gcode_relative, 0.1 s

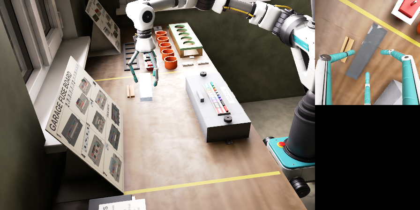R 770 -115 46, 0 0 -100, -100 5 0, 94, tips 0 -53 200, 46 27 200, -46 27 200. Base. Camera 818 1018 666, -6 -83 -56, -99 11 -6

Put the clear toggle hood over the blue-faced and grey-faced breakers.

G91 G1 X0.4 Y0.3 Z-7.6 A0.0 B0.0 C0.0 S93.8
